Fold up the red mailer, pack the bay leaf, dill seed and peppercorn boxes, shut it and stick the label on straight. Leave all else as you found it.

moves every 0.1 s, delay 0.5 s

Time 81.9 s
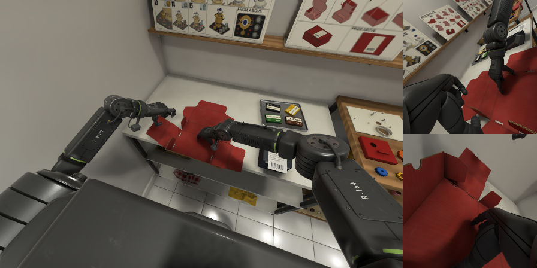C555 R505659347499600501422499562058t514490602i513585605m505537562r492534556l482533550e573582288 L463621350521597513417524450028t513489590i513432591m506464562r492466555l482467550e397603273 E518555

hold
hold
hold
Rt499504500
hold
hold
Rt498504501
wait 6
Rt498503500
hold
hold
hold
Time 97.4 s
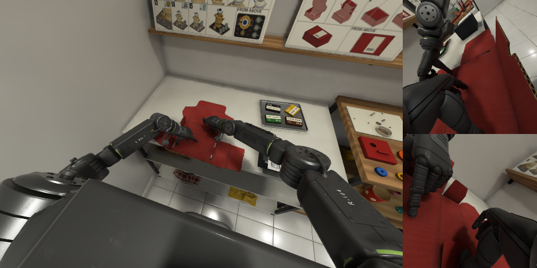C555 R509658369480595524439469573029t512511591i513568592m505537563r492534556l482533550e567592284 L481660347499600500402499482063t513512602i513409603m506464562r492466555l482467550e412608288 E518555

R515467460495503496500t501501501
R521478448494504495500
R523487439493505495500
R523493435493506495500t500501500
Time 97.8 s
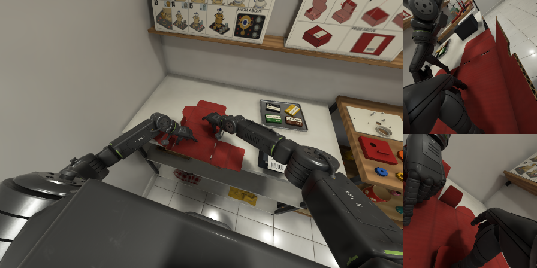C555 R510648369480595524439469573058t512491603i513587605m505537563r492534556l482533550e574588284 L481660347499600500402499482063t513512602i513409603m506464562r492466555l482467550e412608288 E518555

R518498432493507496500 Lt500494501
R513502430493508496500 Li501501500
R508505428494509497500
R505507427495509497500
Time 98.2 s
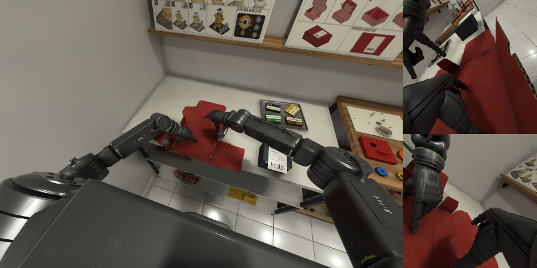C555 R514638357485597520440475576059t513491604i513587605m505537563r492534556l482533550e589588278 L481660346499600500402499482063t512512602i513409603m506464562r492466555l482467550e412608288 E518555

R503507427495510498500e515518463
R501508427495510498500e512518464
R501508428495510498500e509517465
R501508430496509498500e508514469
